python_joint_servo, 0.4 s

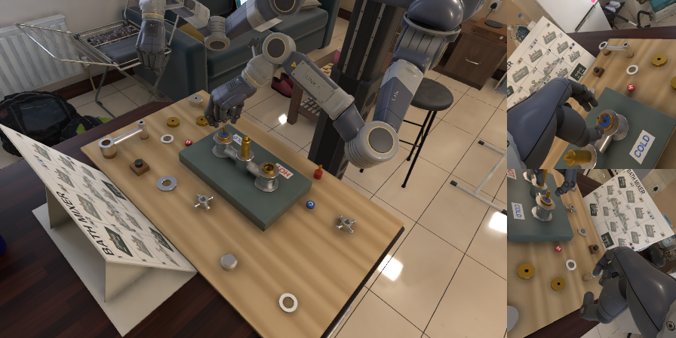R joints 65 57 -41 90 75 -102 -39, 467 -359 187, 0 1 -100, 71 71 1, 18, tips 16 24 106, 17 70 108, 6 44 74, -10 40 66, -21 39 60. L joints 8 66 -68 99 39 -86 47, 466 -84 168, 2 -4 -100, -87 50 -4, 33, tips 15 -23 124, 24 -71 126, 6 -71 125, -10 -40 66, -21 -39 59. Torso joints 651. Base. Camera 938 414 713, -53 -43 -73, -68 72 7
right.servo_j([1.137, 0.990, -0.718, 1.574, 1.302, -1.786, -0.679])
right.gripper.move(0.018)
right.move_thumb(0.016, 0.024, 0.106)
right.move_index(0.017, 0.070, 0.108)
right.move_middle(0.006, 0.044, 0.074)
right.move_ring(-0.010, 0.040, 0.066)
right.move_little(-0.021, 0.039, 0.060)
left.servo_j([0.147, 1.157, -1.195, 1.734, 0.675, -1.502, 0.826])
left.gripper.move(0.033)
left.move_thumb(0.015, -0.023, 0.124)
left.move_index(0.024, -0.071, 0.126)
left.move_middle(0.006, -0.071, 0.125)
left.move_ring(-0.010, -0.040, 0.066)
left.move_little(-0.021, -0.039, 0.059)
torso.move(0.651)
base.move(0.000, 0.000, 0.000)

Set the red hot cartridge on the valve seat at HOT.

right.gripper.move(0.042)
right.move_thumb(0.018, 0.006, 0.122)
right.move_index(0.019, 0.092, 0.125)
right.move_middle(0.005, 0.060, 0.108)
right.move_little(-0.021, 0.039, 0.059)
left.move_ring(-0.010, -0.040, 0.067)
